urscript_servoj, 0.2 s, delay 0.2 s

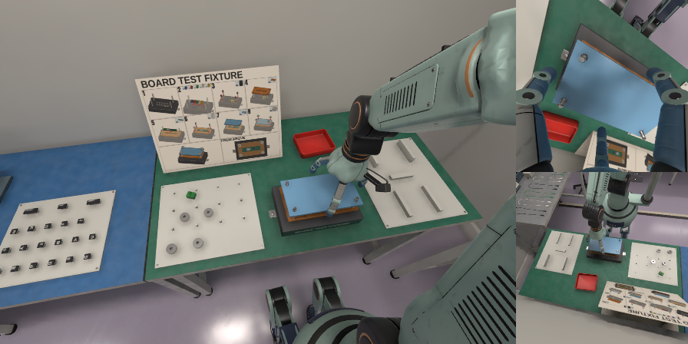R joints 11 1 129 4 40 -105, 315 -63 113, -1 1 -100, 0 100 1, 140, tips 0 -79 147, 67 39 147, -68 39 147. Torso joints 165. Base. Head -10 56. Camera 50 197 643, 55 -10 -83, -17 -98 0
servoj([0.1977, 0.0169, 2.2530, 0.0760, 0.6931, -1.8263])
rq_move(3)
set_thumb([0.000, -0.079, 0.147])
set_index([0.067, 0.039, 0.147])
set_middle([-0.068, 0.039, 0.147])
set_torso([0.165])
set_base([0.000, 0.000, 0.0000])
set_head([-0.1746, 0.9760])

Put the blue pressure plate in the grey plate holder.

servoj([0.1871, 0.0465, 2.2664, 0.0554, 0.6477, -1.7959])
set_thumb([0.000, -0.078, 0.147])
set_index([0.068, 0.039, 0.147])
set_base([0.000, 0.000, -0.0001])
